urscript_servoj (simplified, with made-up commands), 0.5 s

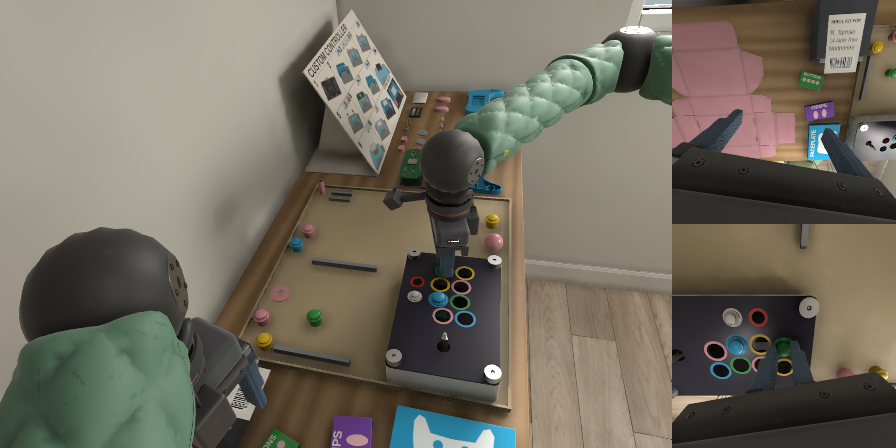R joints 85 37 -85 112 -93 93 45, 699 -65 872, 0 0 -100, 50 -87 0, 19. L joints 106 62 -93 105 100 -99 43, 741 394 1043, 0 0 -100, 0 -100 0, 110. Torso joints 547. Base. Camera 514 461 1447, 46 -61 -65, -84 -52 -11
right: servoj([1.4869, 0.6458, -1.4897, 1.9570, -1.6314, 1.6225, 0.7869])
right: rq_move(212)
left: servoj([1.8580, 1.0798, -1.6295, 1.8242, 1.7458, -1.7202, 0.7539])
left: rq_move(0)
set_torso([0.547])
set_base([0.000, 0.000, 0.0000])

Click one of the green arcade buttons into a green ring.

right: servoj([1.4729, 0.6445, -1.4972, 1.9519, -1.6454, 1.6116, 0.7831])
right: rq_move(254)
left: servoj([1.8563, 1.0762, -1.6304, 1.8177, 1.7458, -1.7202, 0.7510])
set_torso([0.546])
set_base([0.000, 0.000, 0.0001])
